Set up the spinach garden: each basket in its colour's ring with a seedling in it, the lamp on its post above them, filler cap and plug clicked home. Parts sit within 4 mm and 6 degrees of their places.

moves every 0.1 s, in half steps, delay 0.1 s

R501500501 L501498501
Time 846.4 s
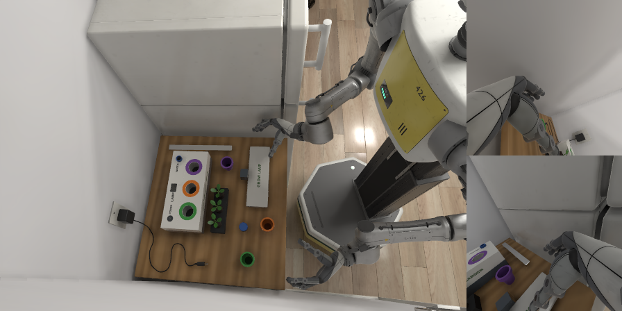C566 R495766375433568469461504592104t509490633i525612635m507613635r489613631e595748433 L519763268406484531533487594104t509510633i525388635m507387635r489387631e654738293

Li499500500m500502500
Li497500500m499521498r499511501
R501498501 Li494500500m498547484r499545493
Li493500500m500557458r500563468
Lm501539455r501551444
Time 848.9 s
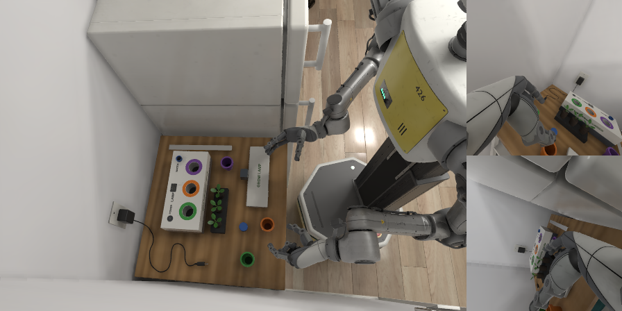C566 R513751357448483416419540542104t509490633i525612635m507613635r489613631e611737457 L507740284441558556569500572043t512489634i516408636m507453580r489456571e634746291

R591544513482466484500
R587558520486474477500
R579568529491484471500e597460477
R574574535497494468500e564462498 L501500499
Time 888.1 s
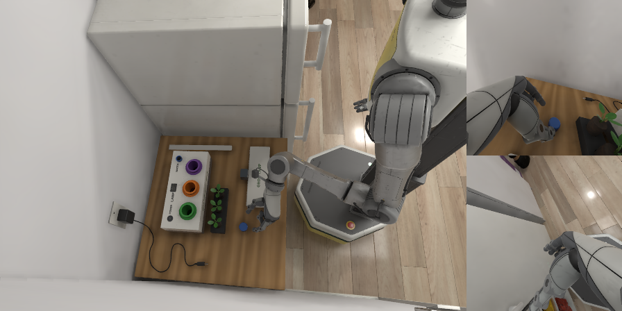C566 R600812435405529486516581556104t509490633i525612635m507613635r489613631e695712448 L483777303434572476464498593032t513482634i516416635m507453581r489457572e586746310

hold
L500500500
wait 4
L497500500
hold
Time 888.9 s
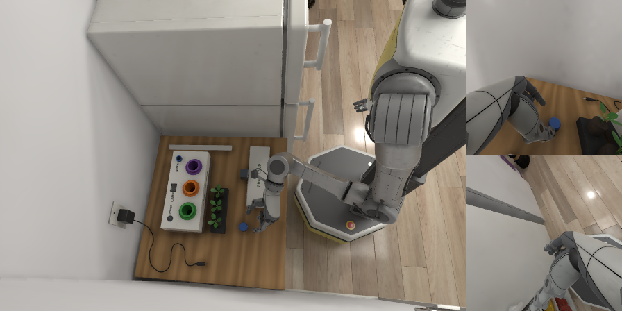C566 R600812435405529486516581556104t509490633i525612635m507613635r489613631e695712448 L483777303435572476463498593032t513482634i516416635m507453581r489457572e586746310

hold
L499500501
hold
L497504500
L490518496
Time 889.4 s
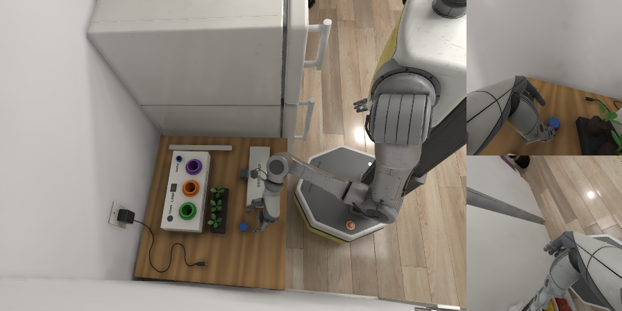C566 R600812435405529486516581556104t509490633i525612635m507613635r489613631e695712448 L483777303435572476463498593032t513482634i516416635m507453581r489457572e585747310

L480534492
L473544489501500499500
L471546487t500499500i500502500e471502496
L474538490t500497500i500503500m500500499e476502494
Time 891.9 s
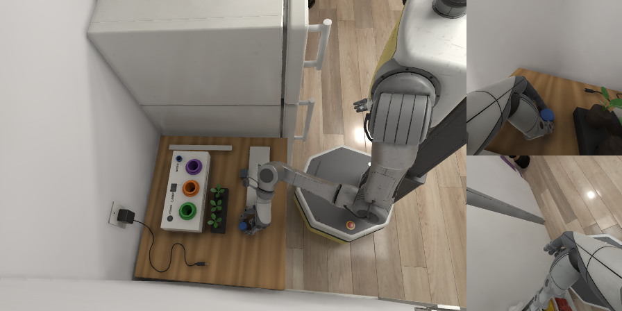C566 R600812436405529486516581556104t509490633i525612635m507613635r489613631e695712448 L475789300435572476463498593015t515473634i516431635m507453572r489455564e579747310

L496456502500502500500t501485496i502513497m500500497
L488428511500512500500t500491498i501508498m500499497r500499498e495496485
L477408522499520501500t500493498i501507498e487494475
L462406536499530501500t500491498i501510498m500499499e475494472
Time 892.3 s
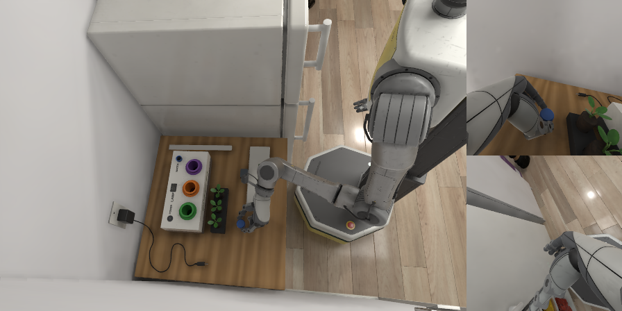C566 R600812435405529486516581556104t509490633i525612635m507613635r489613631e695712448 L473778302434572480468498595015t515472634i516429635m507452568r489454561e579747309

L449416548500536500500t500489497i501511497e461494475
L438428557500540500500t500487497i502513497e451494477
L432438563499540501500t500485497i502514496e444494479
L430444566499542501500t501484496i503516495e438492479
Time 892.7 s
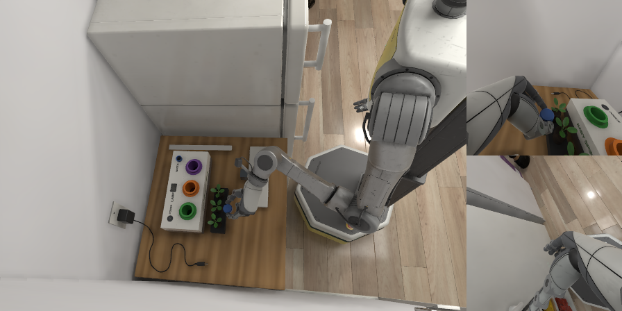C566 R600812435405529486516581556104t509490633i525612635m507613635r489613631e695712448 L464763311431572494489498599016t515472634i516430635m507452568r489454560e571746303

L428452567500544500500t501483496i503517495e435490479
L426458570500546500500t500483495e434486481
L424464572501546501500t501483495e431484481
L423472573501546501500t500483495e430480482
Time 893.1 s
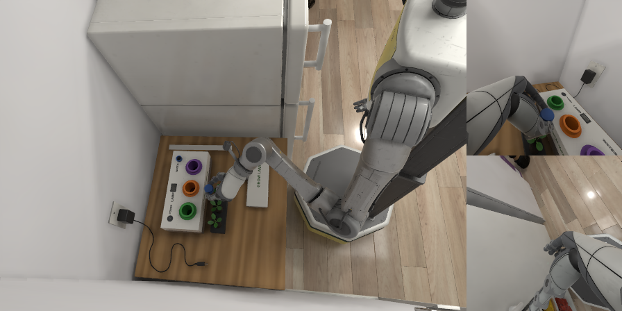C566 R600812435405529486516581556104t509490633i525612635m507613635r489613631e695712448 L447752328433572518524499597015t515472634i517430635m507452568r489454560e557744300

L420478573500548500500t500483496e428478481
L419486575500550500500t500483496e427474482
L419496575501550501500t500483496e428472484
L420510573501548501500t501483496e431468486
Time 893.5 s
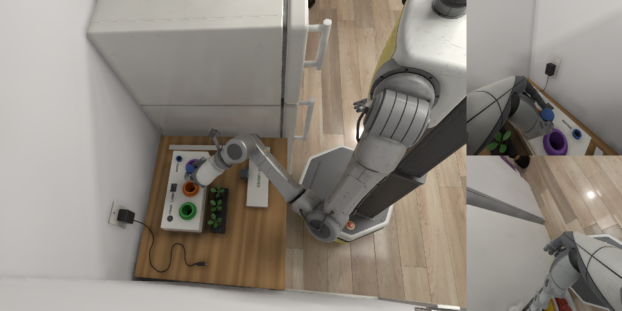C566 R600812435405529486516581556104t509490633i525612635m507613635r489613631e695712448 L430748344443572539555499583015t515472634i517430635m507452568r489454560e542740296

L424524569501548501500t501483496e434468492
L439542555501542501500t501483495e450476495
L455554540503532500500t501483495e466484499
L477550522501520499500t501483495
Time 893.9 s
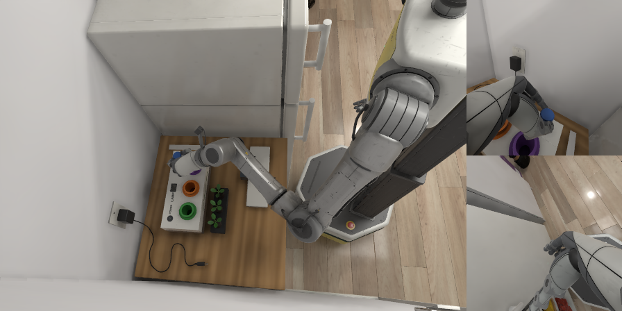C566 R600812436405529486516581556104t509490633i525612635m507613635r489613631e695712448 L416755358458572555578499562015t515472634i517430635m507452568r489454560e528734295

L491538510500512500500t501483496
L500524503t501483496
L501512501t500488498i500511497
Lt500493498i500507498
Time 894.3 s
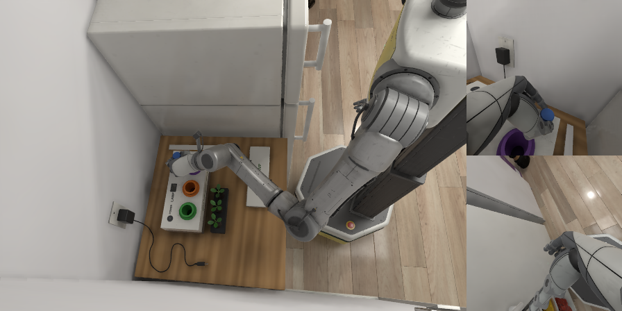C566 R600812435405529486516581556104t509490633i525612635m507613635r489613631e695712448 L414762361462572558583499556015t515472634i517430635m507452568r489454560e526733296

Lt500492498
Lt500492498m500500501
Lt500492498r500500501
Lt500492498
Lt500492498
L504498498t500492498
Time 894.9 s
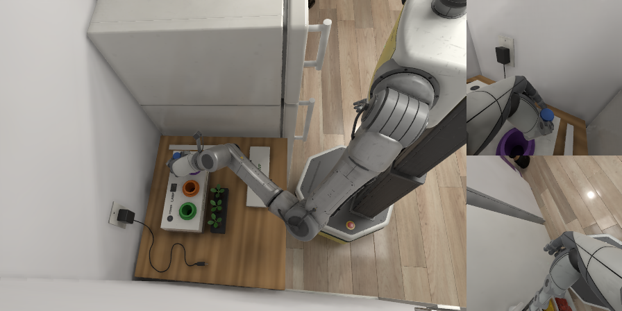C566 R600812435405529486516581556104t509490633i525612635m507613635r489613631e695712448 L413762361462572558583499556016t515473634i516429635m507452568r489454561e526733296

Lt500492498
Lt500492499
L503496500t500492499
Lt500492498
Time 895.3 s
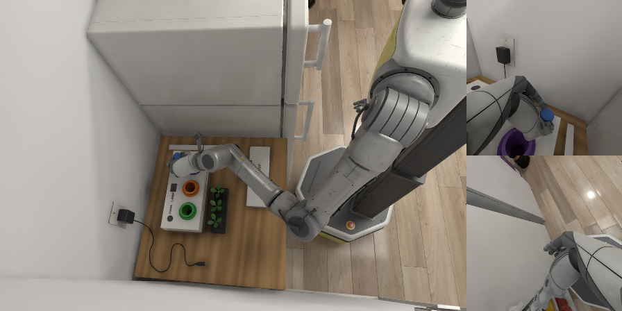C566 R600812435405529486516581556104t509490633i525612635m507613635r489613631e695712448 L414762361462572558583499556016t515473634i516430635m507452568r489454561e527733296

Lt500492498
L501500501t500492498
L501502501t500492498
L503504500501502501500t500492498
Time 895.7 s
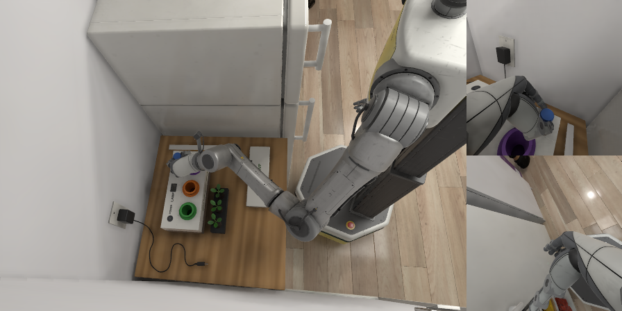C566 R600812435405529486516581556104t509490633i525612635m507613635r489613631e695712448 L414762361462572558583499556016t515473634i516430635m507452568r489454561e527733296

L503506500t499492498
L503508500t499492499
L501508501t499492499
L501506501t499492498
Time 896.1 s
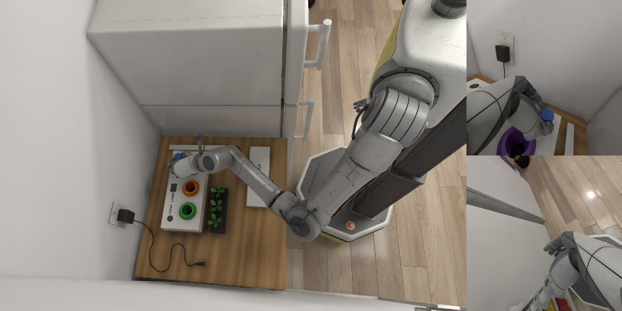C566 R600812435405529486516581556104t509490633i525612635m507613635r489613631e695712448 L414764361462572559583499555016t515473634i516430635m507452568r489454561e527734296

L503504500t499492498
L503504500t499492498
L501504499t499491498i501508498
L500504500t499489498i501510498
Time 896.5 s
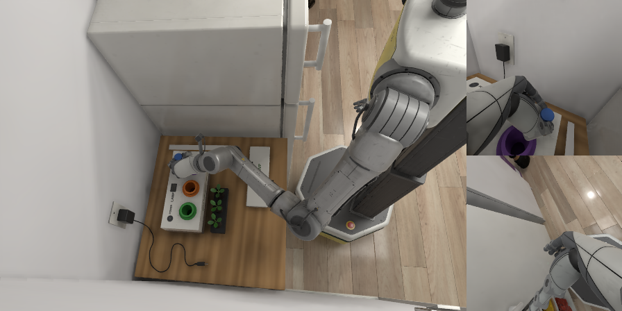C566 R600812435405529486516581556104t509490633i525612635m507613635r489613631e695712448 L414765361462571559583499555016t515473634i517430635m507452568r489454561e528734296

Lt500487497i502511497r500500499
Lt500485497i502513497m500500499
Lt500483496i502514496
Lt500482495i501515495
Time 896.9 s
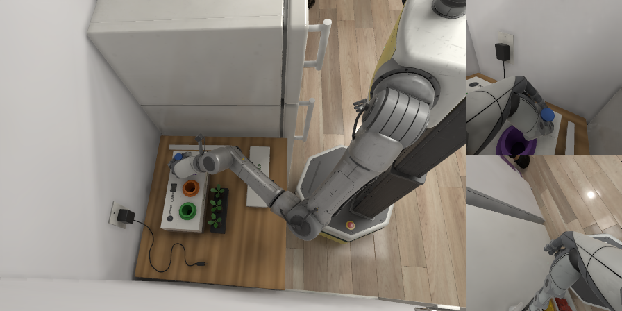C566 R600812435405529486516581556104t509490633i525612635m507613635r489613631e695712448 L414765361462571559583499555016t515473634i517431635m507452568r489454560e528734297

Lt500491498i501508498
Lt500501500i501500500m500500501
Li501499500
Li500499500
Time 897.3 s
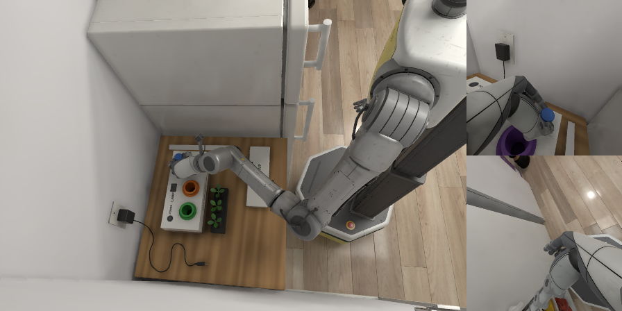C566 R600812435405529486516581556104t509490633i525612635m507613635r489613631e695712448 L414765361462572559583499555018t514475634i518430635m507452568r489454560e528734297

Lt500500499i500499500
Lt500501500i500499500
Lt499505500i500495500r500500501
Li499493500m500501505r500502505
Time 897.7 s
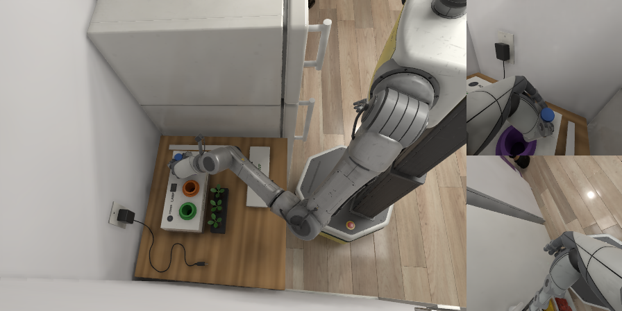C566 R600812435405529486516581556104t509490633i525612635m507613635r489613631e695712448 L414766361462572559583499555020t514476634i518428635m507452568r489454560e528734297

Lt500502500i499494500m500502508r500503507
Lt500499500m500501508r500502507
L503492500m500500506r500501506
L503482500
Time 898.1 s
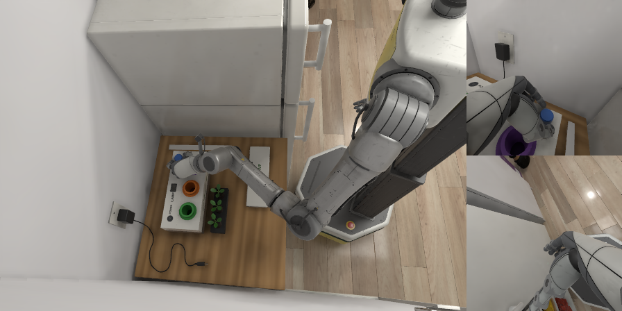C566 R600812435405529486516581556104t509490633i525612635m507613635r489613631e695712448 L414766361462572559583499555025t514478634i517421635m507453577r489457568e528734297

L503478500t501497500i500503500m500500502
L501480501t501495500i500504500r500500501
L501488501i500504500
hold
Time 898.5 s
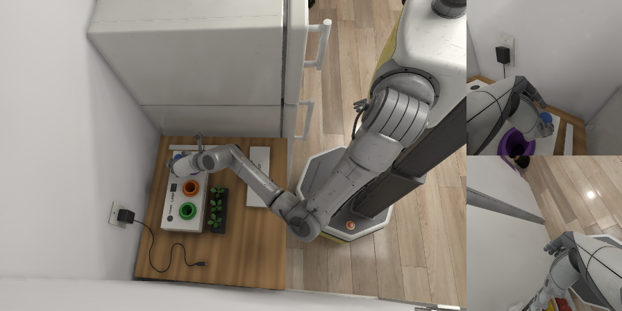C566 R600812435405529486516581556104t509490633i525612635m507613635r489613631e695712448 L414762361462572559583499555020t515474634i517424635m507453580r489457571e527733296

Lt501489498i501511498m500500498r500499498
Lt500499500i499502500m500500501r501500500
Lt500498501i499503501r500500501
Lt500500501i499501501
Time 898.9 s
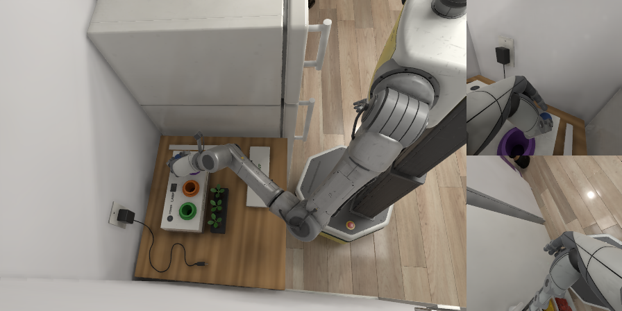C566 R600812435405529486516581556104t509490633i525612635m507613635r489613631e695712448 L414762361462572559583499555011t515469633i517430635m507454579r490457571e527733296

Lt500497500i500505500
Lt501495500i501507500
Li501506500
Lt501496500i501506500
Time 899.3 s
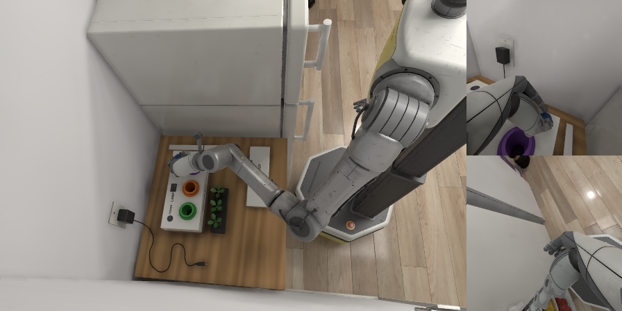C566 R600812435405529486516581556104t509490633i525612635m507613635r489613631e695712448 L414762361462572559583499555005t516466634i517435636m507453580r489456572e527733296

Lt501496500i501506500
Lt501496500i501506500
Lt501496500i501505499
Lt501496500i500504499
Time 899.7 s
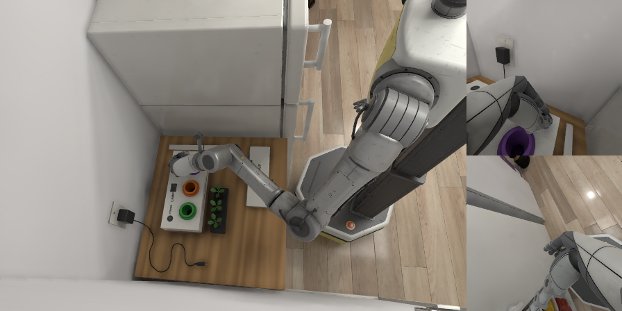C566 R600812435405529486516581556104t509490633i525612635m507613635r489613631e695712448 L414762361462572559583499555000t517461634i518442636m507453580r489456572e527733296

Lt501496500
Lt501496500
Lt501495500i500501500
Lt500494498i501507498m500500499r500500499
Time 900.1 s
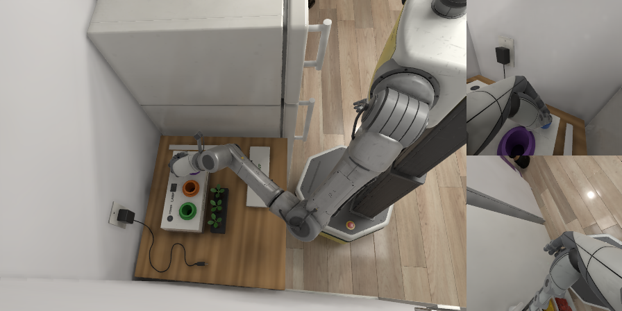C566 R600812435405529486516581556104t509490633i525612635m507613635r489613631e695712448 L414762361462572559583499555000t517458635i518444636m507453580r489456572e527733296

Lt500496498i501506498m500500497r500500497
Lt500496498m500500496r500500497
Lt501495499i501503499r500500497
L501504501i500501500
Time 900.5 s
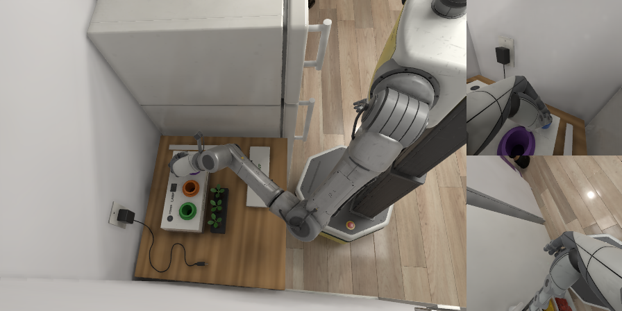C566 R600812435405529486516581556104t509490633i525612635m507613635r489613631e695712448 L414762361462572559583499555000t517459635i518447635m507453577r489456569e527733296

L501510501t501495499i500499500r500499500
L503512500t501496499m500500501r500500501
L503516497t501494498i501504499e500500500
L500520497i500503499m500500502r500500501
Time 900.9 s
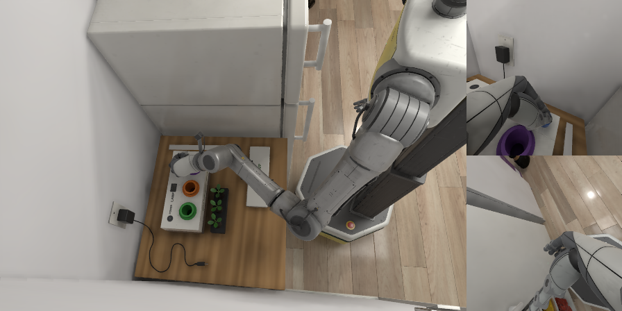C566 R600812436405529486516581556104t509490633i525612635m507613635r489613631e695712448 L414763361462571559583499555000t517458635i518446635m507453577r489456568e528734296

L500522497t503486496i502511496m499500500
L500526497t503471487i505528486m500500497r500499497
L497528497t502486496i502512496
Lt501489496i501510496m500500497
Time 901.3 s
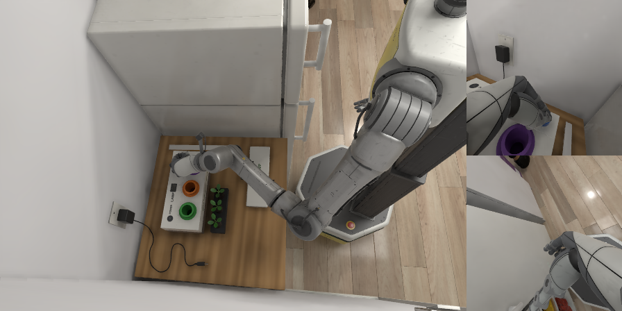C566 R601812436405528486516581556104t509490633i525612635m507613635r489613631e695712448 L415763361462570560584499555000t518455634i519446635m507453576r489455567e528734296

L496528496497498497500t503475489i504525488m500499497r500500498
Lt503472487i505530485m500500497r500499497
Lt503472487m500500497
Lt503472487m500500497r500499497
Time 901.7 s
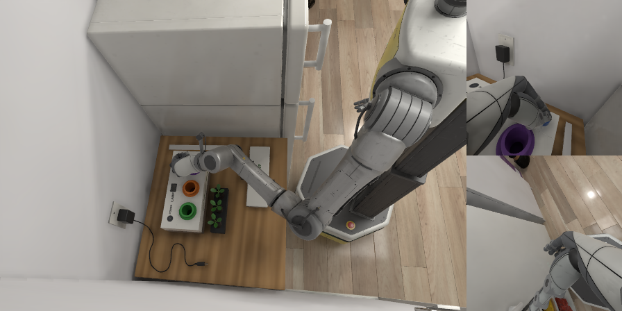C566 R601812436405528486516581556104t509490633i525612635m507613635r489613631e695712448 L415763362461570560583499555000t518455634i518445636m507453572r489455564e528734296

L496534496497498494500t503472487r500499497
L496540496495498493500t503472487m500499498
L496544496t503472487m500499498
L494548495t503472487
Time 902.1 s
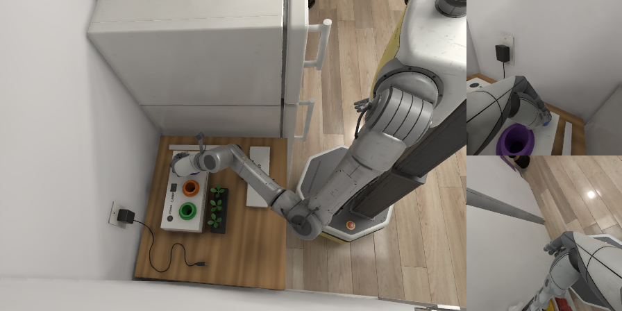C566 R601812436405528486516581556104t509490633i525612635m507613635r489613631e695712448 L415763362462571559583499555000t518454634i518445636m507452569r489453560e527734297

Lt503472487
Lt503472487
Lt503472487
Lt503472487
L496540496t503473488i505528486
L498504496t501485493i503516492m500500503r500501502
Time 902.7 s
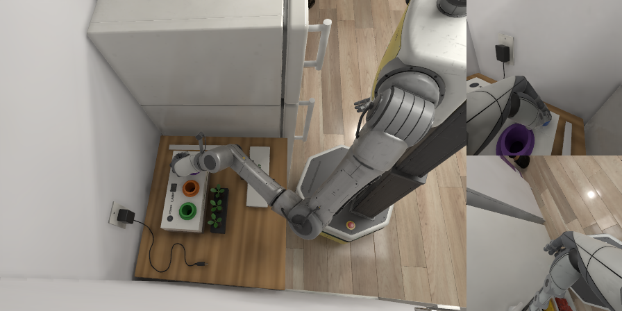C566 R601812436405528486516581556104t509490633i525612635m507613635r489613631e695712448 L415763362462571560583499555000t518454634i518445636m507452568r489453560e527734297

L505462494t498508499i499489500m500502507r500501506e492488479
L523434475497494500500t496525501i498474501m500501508r500503510e505482462
L544428451500490503500t496526501i498474500
L562450429503488503500r500501505
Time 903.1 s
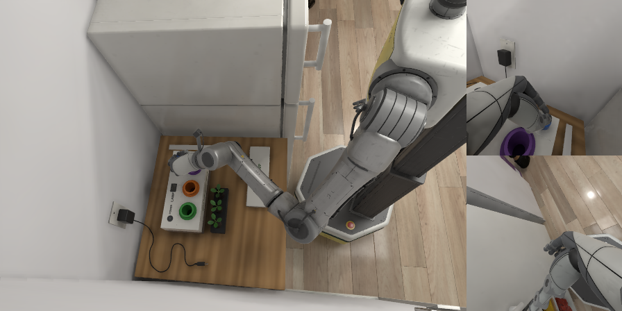C566 R599812436405529486517581556104t509490633i525612635m507613635r489613631e695712449 L416757360462572557582498557003t516463634i517434636m507453575r489455567e527732293

L570472420503486503500m500500502
L569490415503486503500m500500504e582498445
L568500416503484503500e590496449
L568506416503484503500e594496456
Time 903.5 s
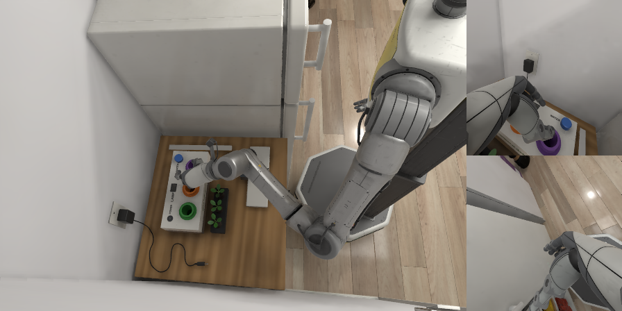C566 R600812435405529486516581556104t509490633i525612635m507613635r489613631e695712448 L429750344455571555576498565030t513481634i516417635m507453578r489457572e541731282

L568508416503484503500e599498465
L569512415504484504500e603496472
L568514416504482504500e602494479
L567520417503482503500
